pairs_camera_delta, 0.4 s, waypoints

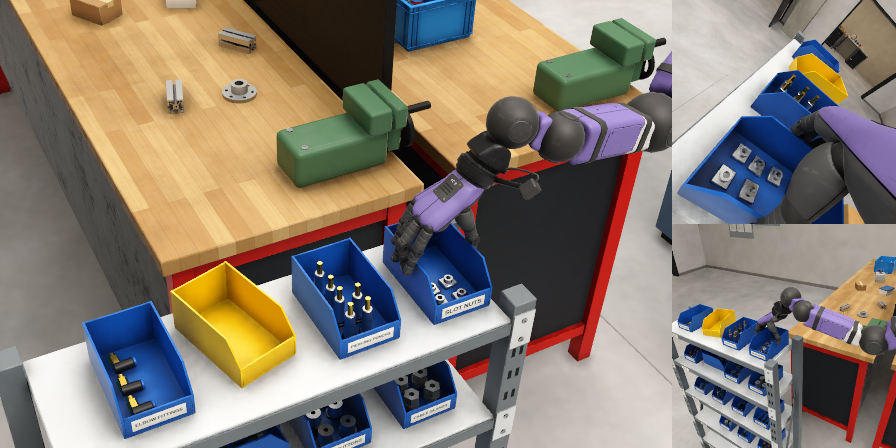R 156 51 1486, -1 78 62, -90 26 -35, 93, tips 15 -10 122, 21 104 119, 4 100 123, -13 106 119, -29 99 100. Base. Camera 2246, 2 -78 -62

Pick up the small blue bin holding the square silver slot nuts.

position x=-5 y=-32 z=-30 rotation rx=-0.5 ry=+0.0 rz=+0.6 grip=-11 thumb thumb_x=+0 thumb_y=+36 thumb_z=+0 index index_x=+0 index_y=-23 index_z=+4 middle middle_x=+0 middle_y=-9 middle_z=+1 ring ring_x=+1 ring_y=-6 ring_z=+2 little little_x=+0 little_y=+4 little_z=-2
